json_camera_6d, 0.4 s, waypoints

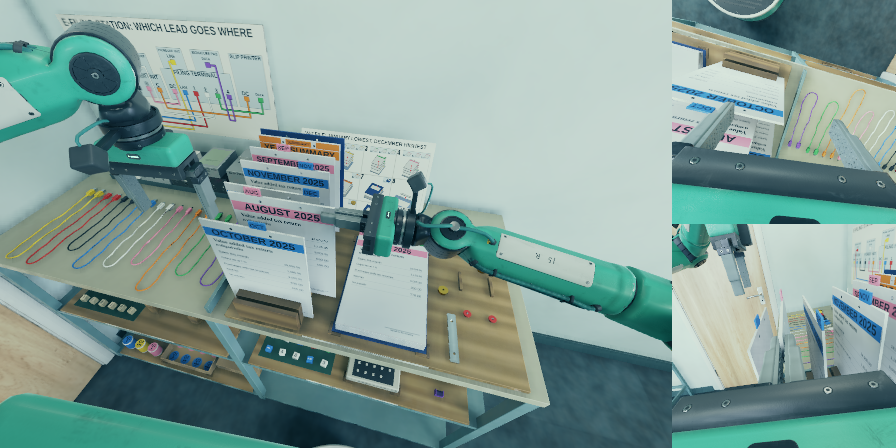R -14 -16 511, -97 -17 18, 24 -68 69, 3. L -260 -29 455, 0 71 70, -99 -11 11, 110. Base. Camera 679, 0 -71 -70
{"right": {"position": [-0.014, -0.016, 0.511], "rotation": [-0.006, -0.713, -0.701, 0.244, -0.681, 0.691], "gripper": 0.003}, "left": {"position": [-0.260, -0.029, 0.455], "rotation": [-0.156, 0.694, -0.703, -0.988, -0.108, 0.112], "gripper": 0.110}, "base": [0.000, 0.000, 0.000]}

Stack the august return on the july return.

{"right": {"position": [0.135, 0.005, 0.482], "rotation": [0.011, -0.713, -0.701, 0.244, -0.678, 0.694], "gripper": 0.000}, "left": {"position": [-0.258, -0.029, 0.455], "rotation": [-0.156, 0.694, -0.703, -0.988, -0.110, 0.110], "gripper": 0.110}, "base": [0.000, 0.000, 0.000]}
